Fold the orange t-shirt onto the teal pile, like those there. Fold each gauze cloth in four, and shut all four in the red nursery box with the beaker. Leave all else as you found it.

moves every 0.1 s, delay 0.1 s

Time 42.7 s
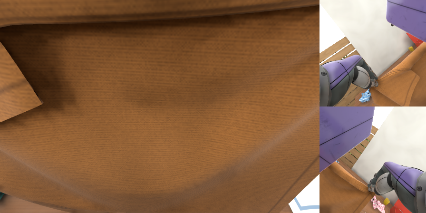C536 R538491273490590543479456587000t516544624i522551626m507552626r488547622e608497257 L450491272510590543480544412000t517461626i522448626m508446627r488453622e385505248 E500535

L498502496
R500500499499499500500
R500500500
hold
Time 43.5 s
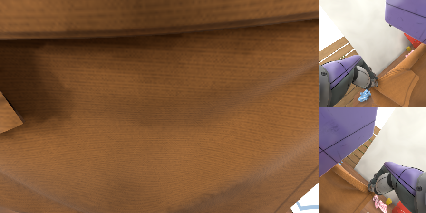C536 R537491270488591540476458587000t516544624i522551626m507552626r488547622e608497257 L450491269511591541478542412000t517461626i522448626m508446627r488453622e384506246 E500535

hold
hold
hold
hold
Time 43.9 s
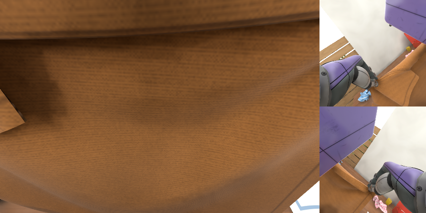C536 R537491270488591540476458587000t516544624i522551626m507552626r488547622e608497257 L450491269511591541478542412000t517461626i522448626m508446627r488453622e384506246 E500535

hold
hold
hold
R500504502 L500504502
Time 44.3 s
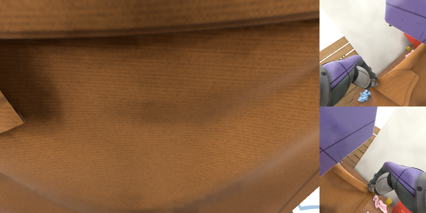C536 R537491270488591540476458587000t516544624i522551626m507552626r488547622e608497257 L450491269511591541478542412000t517461626i522448626m508446627r488453622e384506246 E500535

R500509505 L499509505
R499513511 L498513511
R499515515 L498515515e493514492
R498514519500501500500 L498514519499499500500e495512495
